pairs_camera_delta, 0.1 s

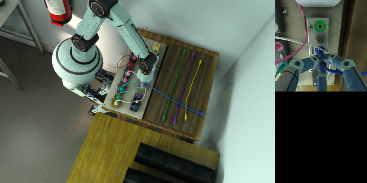R 36 -50 1488, -6 43 90, 67 69 -28, 3, tips 0 -5 147, 7 7 148, -10 8 149. Base. Camera 2196, 8 -42 -90

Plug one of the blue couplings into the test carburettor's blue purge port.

position x=-4 y=+0 z=+5 rotation rx=+0.2 ry=-0.2 rz=+0.1 grip=-3 thumb thumb_x=+0 thumb_y=+0 thumb_z=-1 index index_x=-11 index_y=+0 index_z=-4 middle middle_x=+8 middle_y=-5 middle_z=-3 | base forward=+0 left=+0 turn_left=+0.0
